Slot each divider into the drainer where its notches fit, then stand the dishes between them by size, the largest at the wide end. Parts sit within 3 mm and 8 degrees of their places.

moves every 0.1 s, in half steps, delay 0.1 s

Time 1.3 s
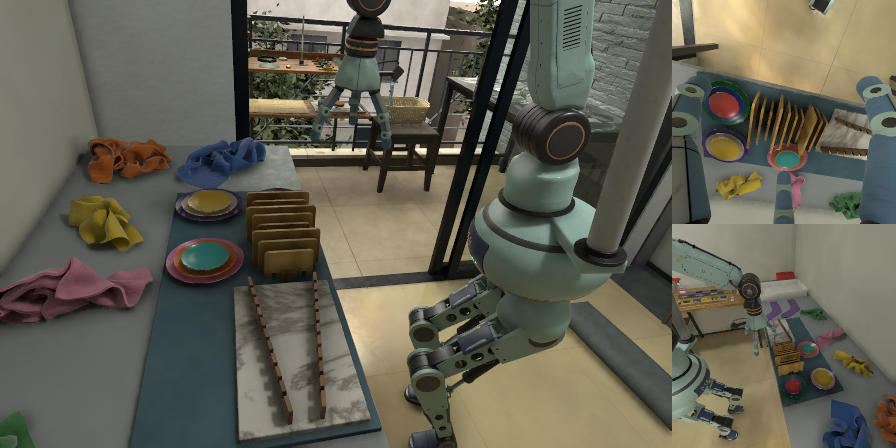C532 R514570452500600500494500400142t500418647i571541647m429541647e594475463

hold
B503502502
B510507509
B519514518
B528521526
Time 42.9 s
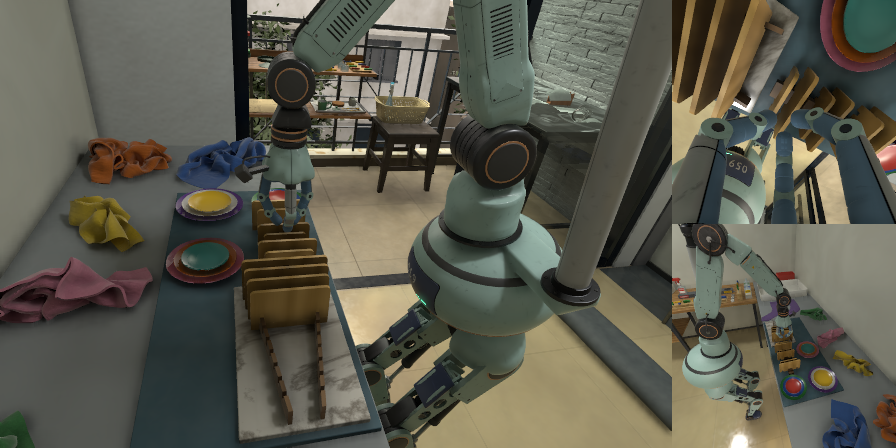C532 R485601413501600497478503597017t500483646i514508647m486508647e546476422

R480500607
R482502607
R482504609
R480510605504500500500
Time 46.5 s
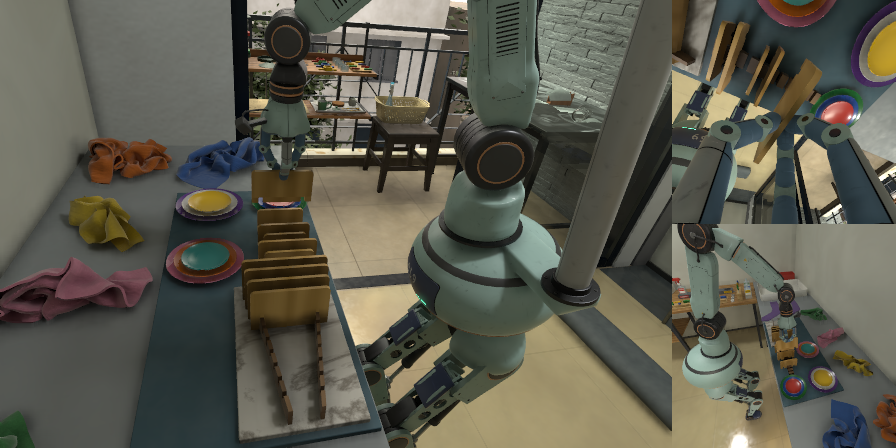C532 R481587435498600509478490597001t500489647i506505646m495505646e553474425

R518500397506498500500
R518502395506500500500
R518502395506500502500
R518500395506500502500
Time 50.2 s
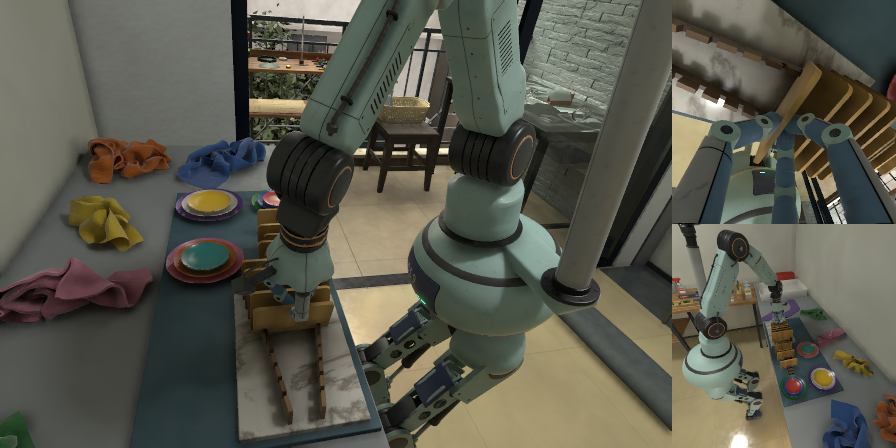C532 R494609363496598519478481596001t500488647i506505646m495505646e537485398

R499502512482500495500
R499502514482500495500
R497504514482500497500
R497506512482500497500
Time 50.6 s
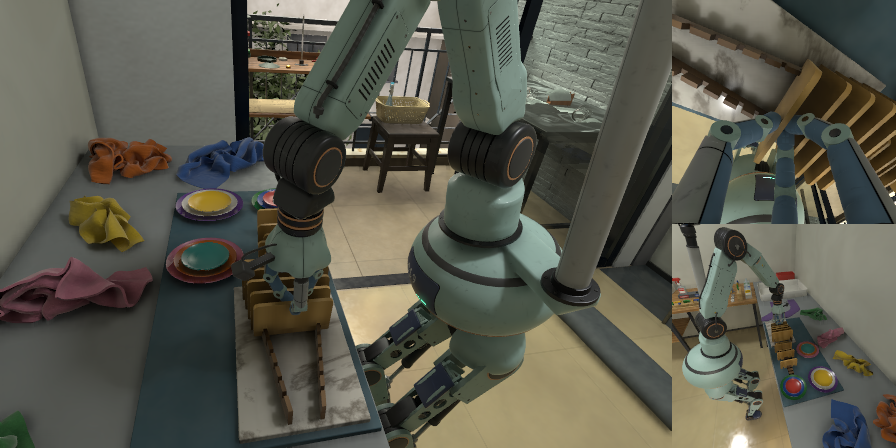C532 R494610366499600506477493597001t500488647i506505646m495505646e538483403

R497506510486500497500
R500508506
R500508500t500511494i488492492m512492491
Rt500503499i497498498m503498498
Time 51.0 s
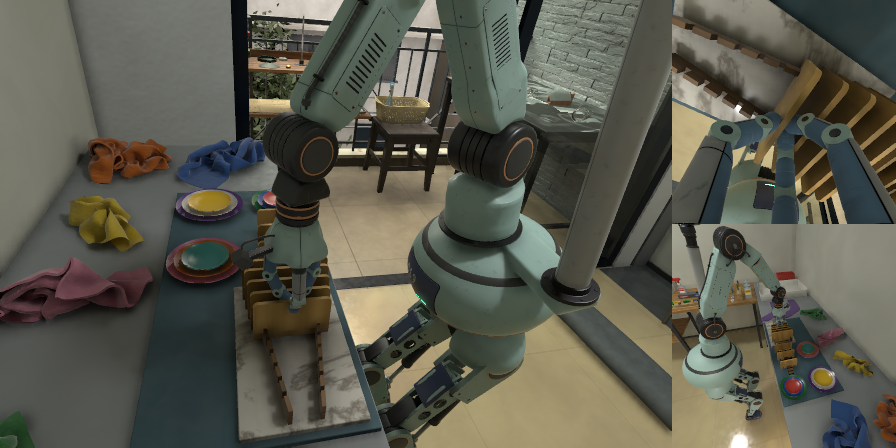C532 R493611368501600497477503597001t500489647i506505646m495505646e537483406

R500502496t500498500i501501500m499501500
Rt500497500i503502500m497502500
Rt500497500i503501500
hold
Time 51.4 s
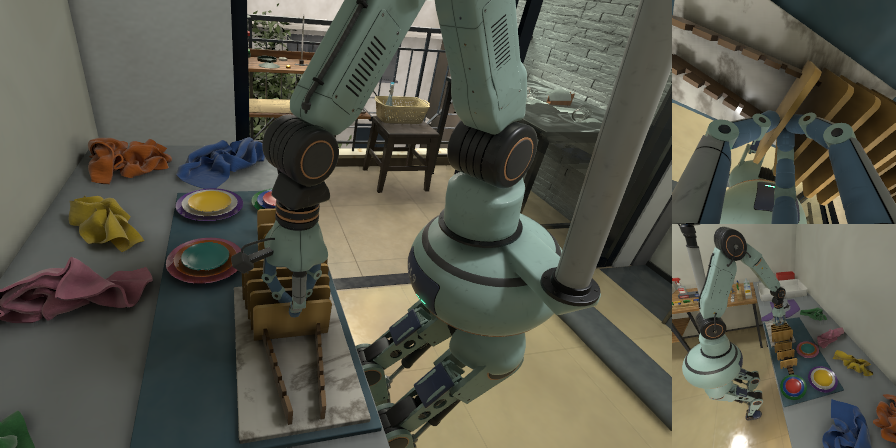C532 R493612367501600497477503597006t500486647i507506646m493506647e537483406

Rt500500499
R500494502t500499499i504502500m495502500
R500474502i504501500
R499452508t500499500i504501500
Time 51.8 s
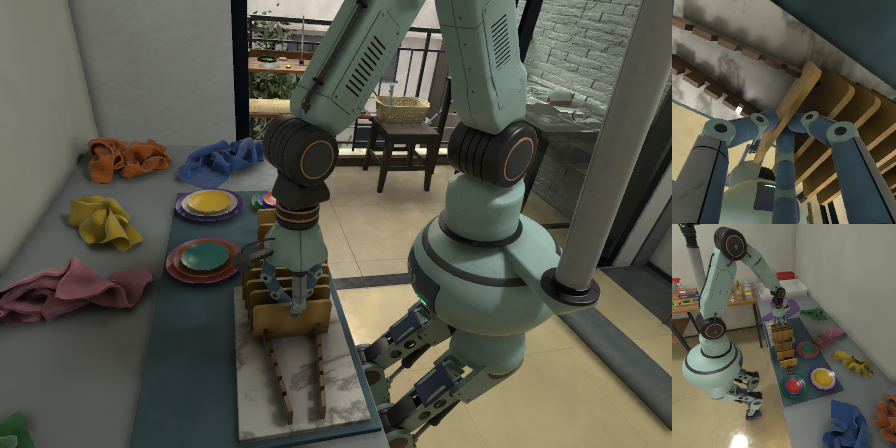C532 R493612367501600497477503597010t500485647i509507646m491507646e537483406

R498438522i503500501
R495438542m498500500
R491456568502500500500
R485478589
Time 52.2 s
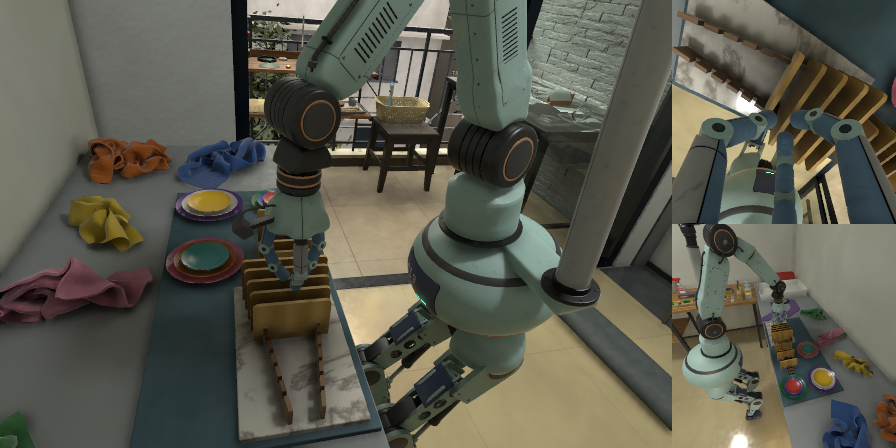C532 R493601371500600496477504597016t500483646i514508646m487509646e545478412

R485494597504502500500
R487504599
R487514595504500500500
R487524593
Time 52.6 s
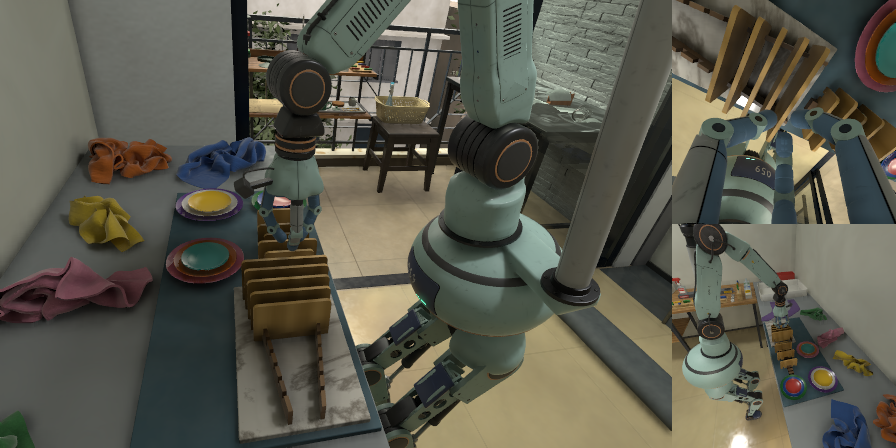C532 R489597393500600498478502598017t500483646i514508647m486509646e549475419

R487536589504500500500
R488546577
R492550550
R496544526
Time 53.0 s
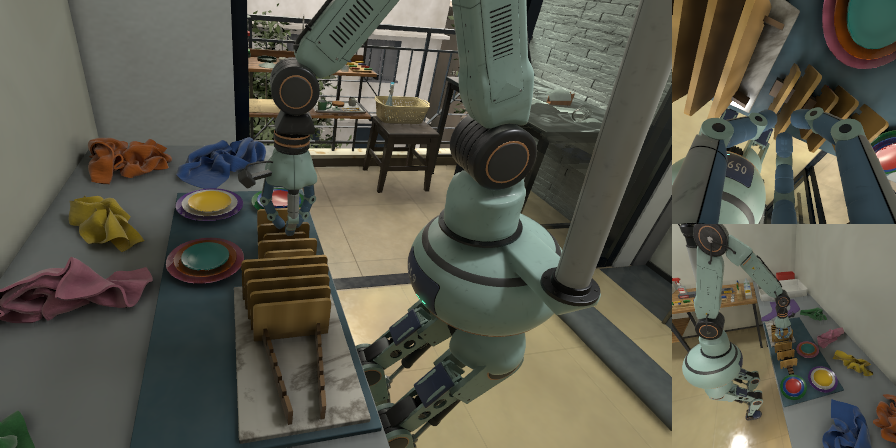C532 R487604412500600499478501598017t500483646i514508647m486509646e545477422

R497524510
hold
hold
hold
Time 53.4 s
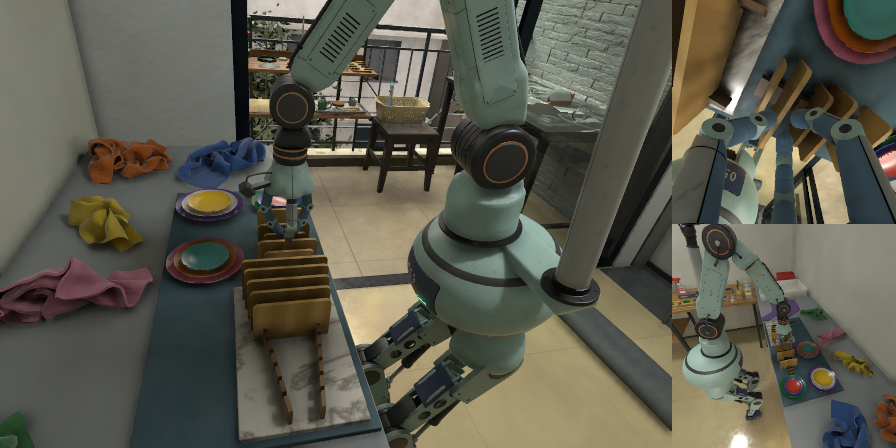C532 R486610415500600500478500598017t500483646i514508647m486509646e540479422

hold
hold
hold
hold
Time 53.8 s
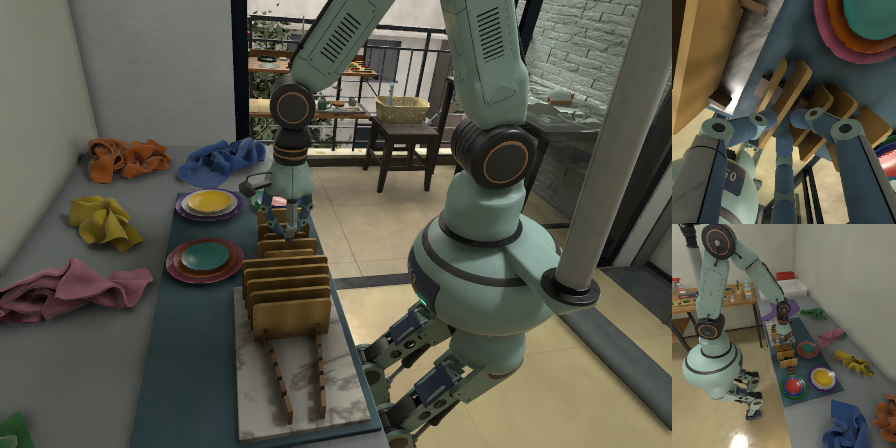C532 R486610415500600500478500598017t500483646i514508647m486509646e540479422

hold
R502510500
R504520500
R502524500
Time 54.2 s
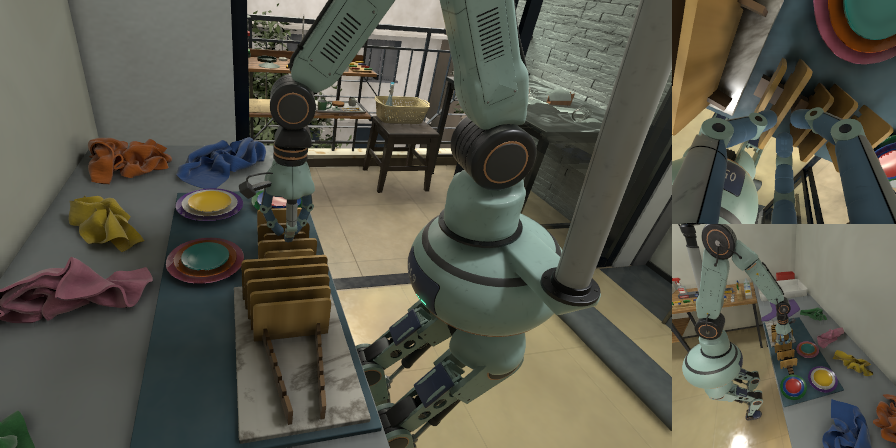C532 R486611415500600500478500598017t500483646i514508647m486509646e539479422

R500522500t500504500i495498500m503498500
R500516500
R500510500t500505500i495497500m504498500
R500504500t500505500i495497499m504498500
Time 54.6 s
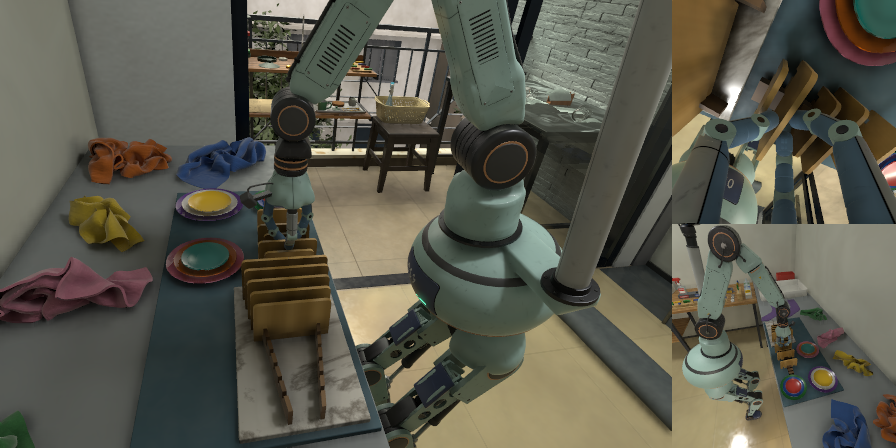C532 R486615415500600500478500598014t500485646i512507647m487508646e536481421

Rt500499500i500499500m504497500
Rm504497500
Rm505496499
Rm505496500
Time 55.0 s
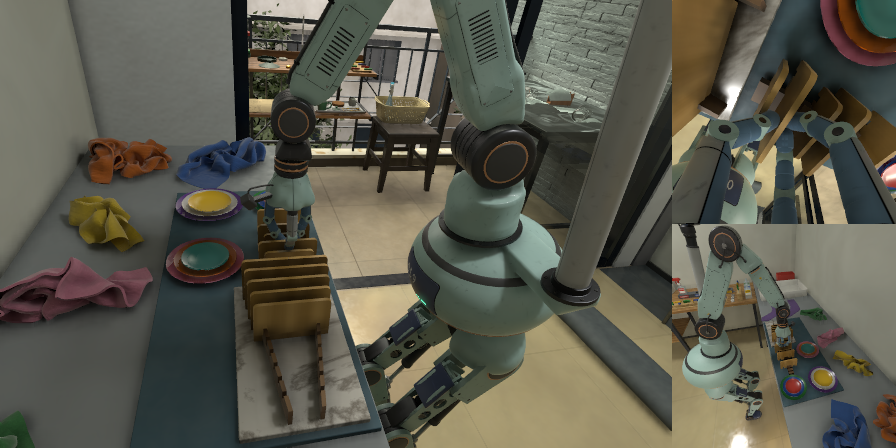C532 R486616415500600500478500598008t500486647i510506647m491506647e535481421

Rt500502499i498499499m501498499
Rt500508497i491495495m507495495
Rt500514493i484490490m514491489
Rt500517491i481488487m519488486
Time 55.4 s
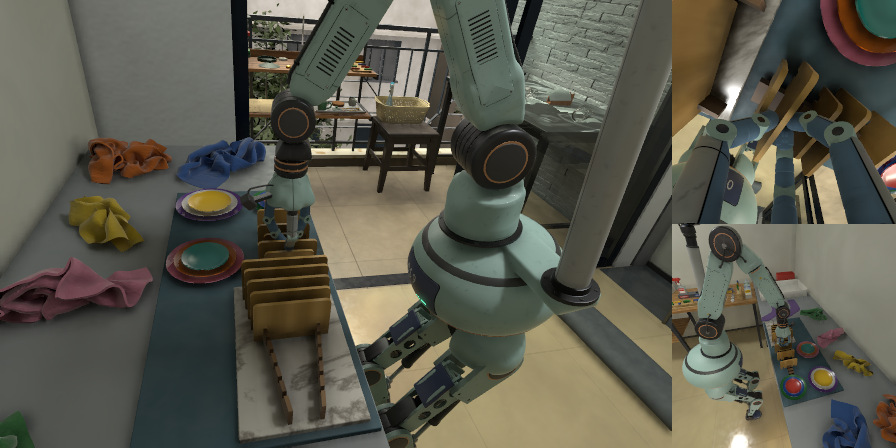C532 R486616415500600500478500598006t500485647i509506647m494505647e535481421

Ri482489487m518489486
hold
hold
R500482500
R500460500
